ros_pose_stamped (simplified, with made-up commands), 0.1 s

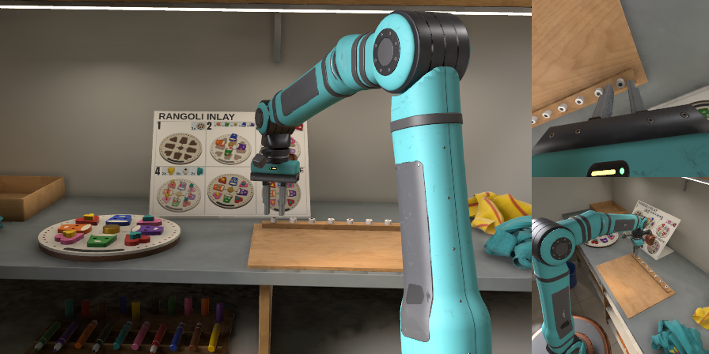R 517 477 51, 0 0 -100, -18 98 0, 25. Camera -779 -64 404, 90 39 -19, 40 -92 2
pose: {position: {x: 0.5172, y: 0.4770, z: 0.0505}, orientation: {x: 0.089, y: -0.996, z: -0.001, w: 0.000}}
gripper: {position: 0.0252}

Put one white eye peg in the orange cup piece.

pose: {position: {x: 0.5170, y: 0.4770, z: 0.0370}, orientation: {x: 0.089, y: -0.996, z: -0.001, w: 0.000}}
